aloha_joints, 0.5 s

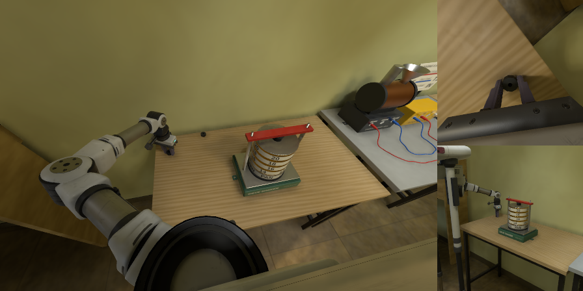R joints -54 89 108 83 89 71 0, 797 137 15, 1 0 -100, 49 87 0, 31. Torso joints 688. Base. Camera 245 -16 675, 63 -13 -77, -20 -98 0
[-0.941, 1.553, 1.890, 1.444, 1.552, 1.246, 0.007, 0.28, 0.688, 0.000, 0.000, 0.000]

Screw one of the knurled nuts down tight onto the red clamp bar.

[-0.954, 1.591, 1.869, 1.500, 1.532, 1.270, -0.073, 0.00, 0.688, 0.000, 0.000, 0.000]
